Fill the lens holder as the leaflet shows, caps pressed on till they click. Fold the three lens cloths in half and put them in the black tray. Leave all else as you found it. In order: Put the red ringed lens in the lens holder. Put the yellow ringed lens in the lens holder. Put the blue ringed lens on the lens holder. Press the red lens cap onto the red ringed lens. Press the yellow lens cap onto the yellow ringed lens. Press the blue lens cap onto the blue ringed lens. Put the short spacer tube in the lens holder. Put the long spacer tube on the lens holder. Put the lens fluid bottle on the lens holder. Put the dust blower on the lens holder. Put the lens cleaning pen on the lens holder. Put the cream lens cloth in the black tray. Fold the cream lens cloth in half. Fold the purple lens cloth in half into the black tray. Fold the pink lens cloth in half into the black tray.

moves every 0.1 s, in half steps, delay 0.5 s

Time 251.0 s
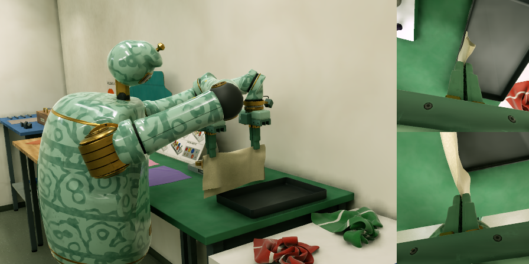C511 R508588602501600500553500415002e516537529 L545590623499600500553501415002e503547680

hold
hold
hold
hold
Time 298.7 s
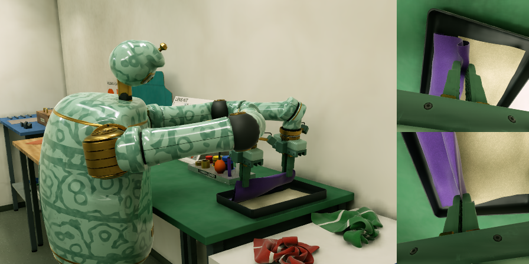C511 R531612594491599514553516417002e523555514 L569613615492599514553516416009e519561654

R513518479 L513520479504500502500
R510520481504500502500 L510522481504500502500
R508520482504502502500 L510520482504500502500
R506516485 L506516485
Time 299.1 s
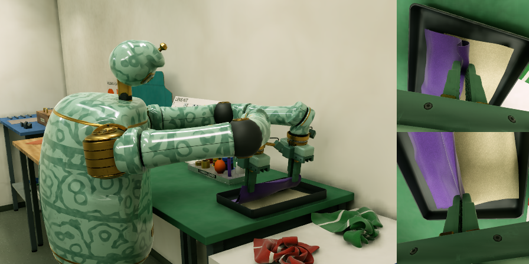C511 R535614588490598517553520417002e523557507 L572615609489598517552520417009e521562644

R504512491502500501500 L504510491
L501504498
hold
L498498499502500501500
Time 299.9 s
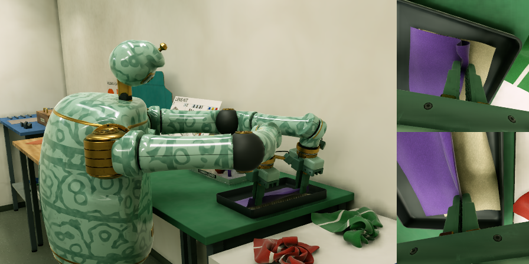C511 R538621582487597521552525418002e523562501 L576622603488597521552524418009e523566633

R500504500500500500518 L500504500500500500511
R498504499 L500504500
R499502497500500500512 L501502498500500500510
R502500496
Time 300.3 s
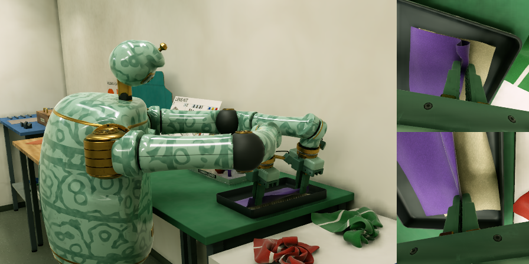C511 R538621582487597521552525418002e523562501 L576622603487597522552525418009e523566632

R502498496 L500498496
R502498494 L502496494
R502496494 L503496493
R502496496
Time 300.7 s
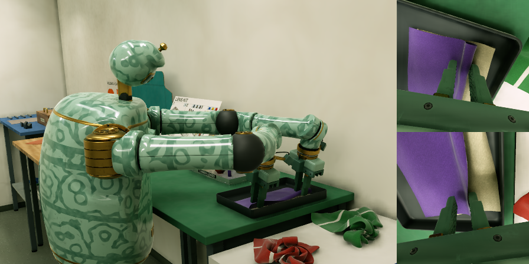C511 R538622582487597521552525418022e523563501 L576623603487597522552525418022e523566631

hold
L499498502
hold
R499498497 L500496500
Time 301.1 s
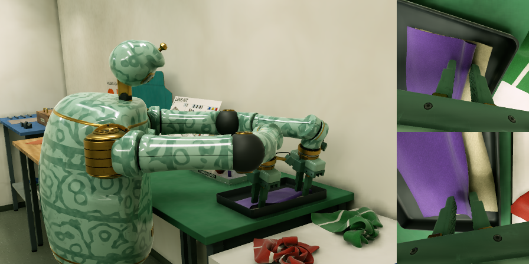C511 R539622581487597521552525418022e523563500 L577623602487597522551525418022e523566629

R502492494 L502492494
R505486489 L505486489
R505476487 L505476487
R505466489 L505466489
R502458494 L501458492498500499500
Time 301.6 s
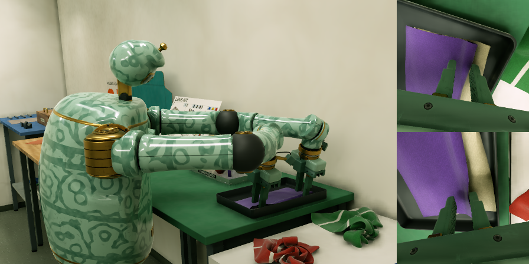C511 R539622580487597521552525418022e523562500 L577623602487597522552525418022e523566628

R499456497498500499505 L499456497499500497504
R492462503495500496500 L491460505495500496500
R483466510493500495504 L483466508492500494507
R473468517492500494500 L473468517492500494500
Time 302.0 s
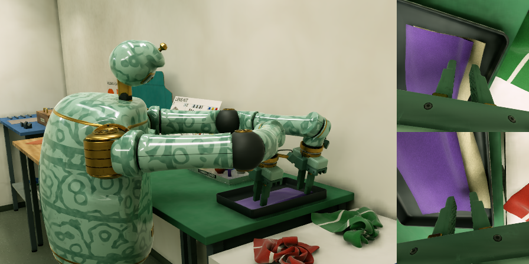C511 R541618578487597521552525418022e523559498 L578619600487597522552525418022e523563624

R465472520490500493504 L465472520491500496504
R463472521490498493500 L462472523489500495500
R463474521492500494505 L462474523490500493505
R465474522492500494500e497482532 L463474521492498494500
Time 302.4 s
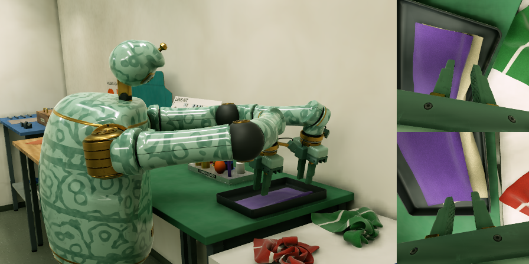C511 R540609578489598519552522417031e522553499 L578610600489598519552522417030e523559631

R468474519491500496504 L464474517491500496505
R468476519493500497500 L467474516491500496500
R469476522493500495505 L468474519493500497504
R470476520493500495500 L468476519493500497500
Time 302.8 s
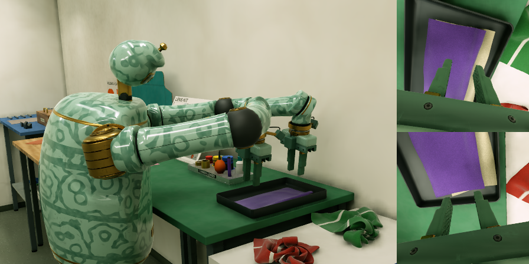C511 R533603582493599512553513416040e522547505 L571604604494599512553513416039e520557649

R471478518493500495500 L469480517493500497500
R477484514494500498500 L476484511494500498500
R483488508496500498500 L483488508496500498500
R492494503 L492494503
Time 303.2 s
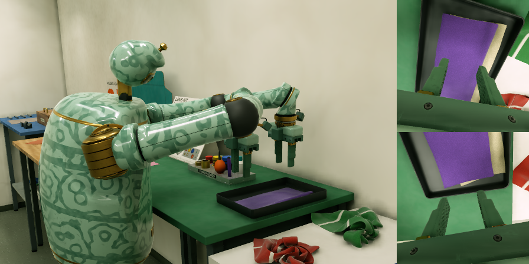C511 R526598587497600506553507416049e521542512 L563599608498600505554506416048e516554660

hold
hold
hold
hold
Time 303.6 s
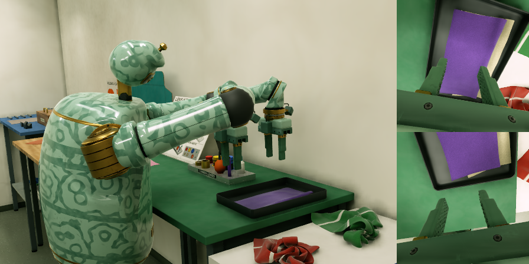C511 R520594591500600501553501415049e519538517 L557595612500600500553500415048e512553668

B497502500
B492507500
R496498500498500499500 B486512500
R494498504 B481517501
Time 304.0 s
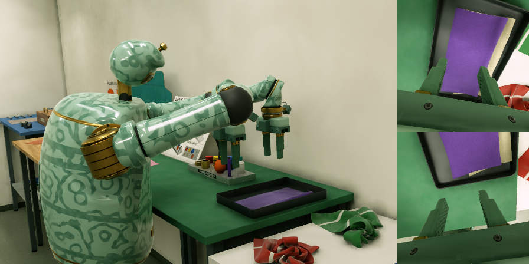C511 R520593591500600501553501415049e519538518 L557594612500600500553500416048e512553668

B476521501
L497498501 B472524501
B468528501
B465531501
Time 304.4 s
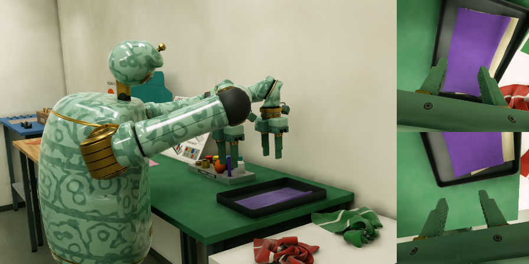C511 R517593593500600500553500415049e516538521 L554595614500600500553500415048e509553670

B462533501
B460534502
B460535501
B460535501
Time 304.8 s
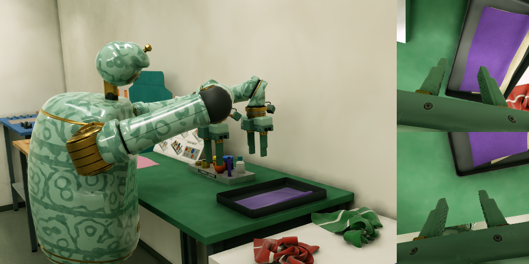C511 R505593604500600500554500416049e504538532 L542594625500600500554500416048e497553681

B460534501
B462533502
B464531501
B467528501
